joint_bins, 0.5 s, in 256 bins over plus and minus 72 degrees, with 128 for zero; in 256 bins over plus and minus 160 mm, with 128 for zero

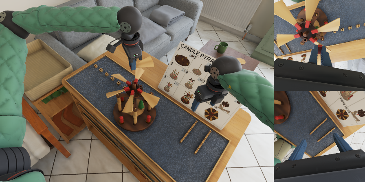R joints 127 39 -115 108 -64 82 4, 717 -143 987, 0 0 -100, 84 -55 0, 80. L joints 118 49 -93 115 113 -97 37, 646 181 1064, 4 -3 -100, 51 86 0, 11. Torso joints 452. Camera 244 -160 1566, 48 38 -79, 63 -77 2

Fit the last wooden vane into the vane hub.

128 128 128 128 128 128 128 185 124 121 127 133 124 135 135 0 129
